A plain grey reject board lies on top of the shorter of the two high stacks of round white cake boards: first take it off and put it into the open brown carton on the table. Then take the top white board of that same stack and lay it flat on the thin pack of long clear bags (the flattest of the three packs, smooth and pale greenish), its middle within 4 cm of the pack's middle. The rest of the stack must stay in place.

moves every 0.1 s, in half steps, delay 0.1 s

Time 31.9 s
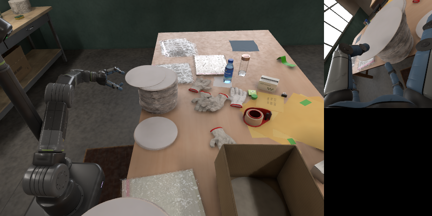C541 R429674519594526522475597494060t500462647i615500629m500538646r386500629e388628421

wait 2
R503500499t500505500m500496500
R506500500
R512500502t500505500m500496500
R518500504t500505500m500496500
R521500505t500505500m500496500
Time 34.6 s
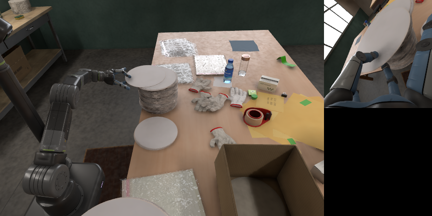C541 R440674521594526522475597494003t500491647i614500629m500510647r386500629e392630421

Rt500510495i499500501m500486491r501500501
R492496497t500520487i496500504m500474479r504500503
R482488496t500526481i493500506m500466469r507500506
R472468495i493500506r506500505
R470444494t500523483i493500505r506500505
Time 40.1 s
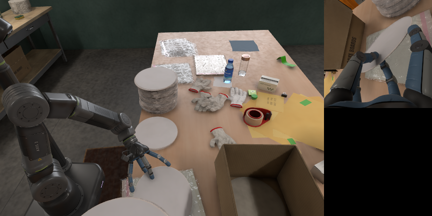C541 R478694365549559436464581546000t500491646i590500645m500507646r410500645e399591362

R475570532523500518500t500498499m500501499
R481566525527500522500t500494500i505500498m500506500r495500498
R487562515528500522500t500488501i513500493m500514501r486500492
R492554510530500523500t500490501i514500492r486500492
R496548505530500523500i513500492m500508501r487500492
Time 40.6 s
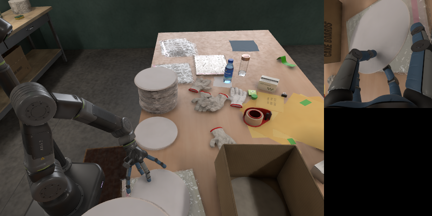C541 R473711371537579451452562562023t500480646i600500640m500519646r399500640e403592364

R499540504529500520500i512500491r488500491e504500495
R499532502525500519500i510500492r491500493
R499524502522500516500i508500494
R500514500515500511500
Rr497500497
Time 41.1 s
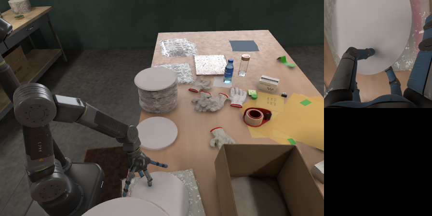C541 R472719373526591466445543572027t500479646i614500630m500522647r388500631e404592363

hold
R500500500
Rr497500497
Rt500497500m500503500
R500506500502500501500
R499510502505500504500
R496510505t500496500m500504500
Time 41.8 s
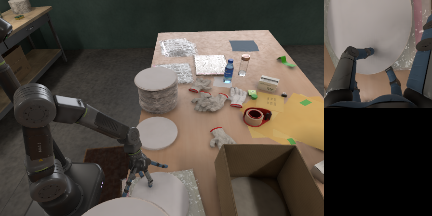C541 R472720373524592469444540573032t500476646i615500629m500524647r388500632e405592363

R492504512t500497500m500503500
R485500518t500494500m500506500
R482494523t500498500m500503500
R481484525t500494500m500506500
R481470525t500498500m500503500
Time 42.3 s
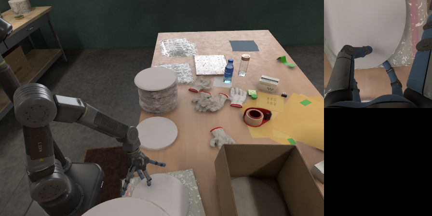C541 R469720376523593470443538573043t500471646i615500629m500529647r388500631e405593363

R485446520t500493500m500507500
R488426517t500498500m500502500
R493404508t500494500m500506500
R497392503t500498500m500502500
R502390501t500493500m500507500
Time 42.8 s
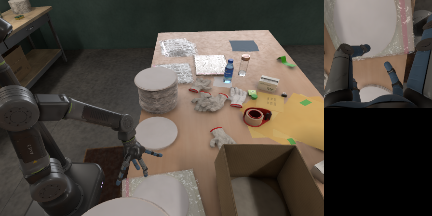C541 R466704380523593470443538573057t500464646i615500629m500536647r388500631e395590358

R503402499t500498500m500502500
R503424497t500495500m500505500
R503448497
R501472496
R501490498
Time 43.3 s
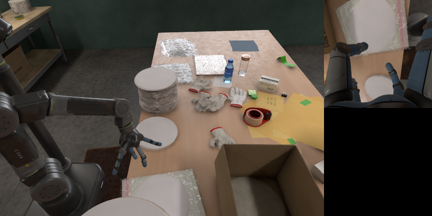C541 R467685380523593470443538573069t500457646i615500629m500542647r388500631e384589351

hold
hold
hold
hold
hold
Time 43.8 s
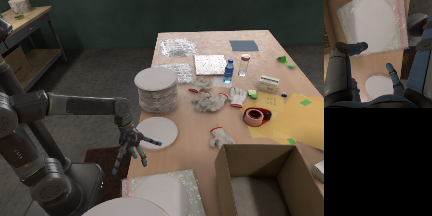C541 R467685379523593470443538573070t500457646i615500629m500542647r388500631e384589350

hold
hold
hold
hold
hold
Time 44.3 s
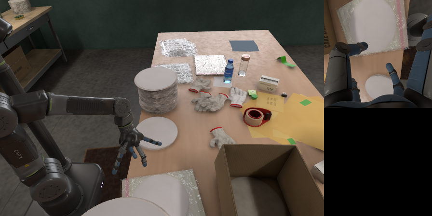C541 R467685379523593470443538573070t500457646i615500629m500542647r388500631e384589350

done
